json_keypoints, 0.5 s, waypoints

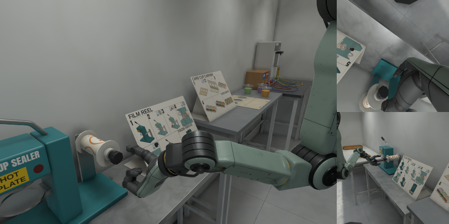R 489 308 959, 100 8 -1, -2 20 -98, 53, tips 20 7 149, 19 105 150, 8 52 89, -13 48 80. Base. Camera 49 597 1297, 66 -69 -32, -73 -69 -1
{"arm": {"points": [369.0, 298.0, 959.6, 489.4, 300.5, 994.5, 487.7, 314.9, 923.0], "thumb": [19.6, 6.8, 148.9], "index": [19.2, 105.4, 149.7], "middle": [8.3, 52.2, 89.3], "ring": [-13.4, 48.3, 79.9]}, "base": [0.0, 0.0, 0.000]}

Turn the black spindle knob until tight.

{"arm": {"points": [360.6, 299.2, 959.3, 480.7, 304.6, 995.1, 479.9, 311.5, 922.3], "thumb": [19.7, 6.9, 148.9], "index": [19.7, 106.1, 149.8], "middle": [8.3, 52.3, 89.4], "ring": [-13.4, 48.3, 80.0]}}
